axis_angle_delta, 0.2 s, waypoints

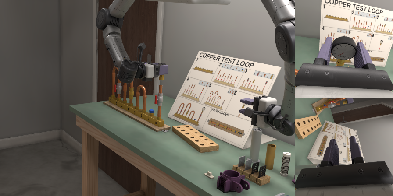R 104 -245 233, 0 100 -1, 0 1 100, 27. L 96 233 279, 100 -1 1, -1 -100 0, 49. Base. Camera -902 -1077 586, 56 79 -26, 82 -57 5

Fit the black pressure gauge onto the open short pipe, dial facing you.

right position: 0.0 0.0 0.0
left position: 0.1 0.5 -0.5; rotation: -0.81 -0.41 0.42 0.5; gripper: 3.9
base: 0.0 0.0 0.0
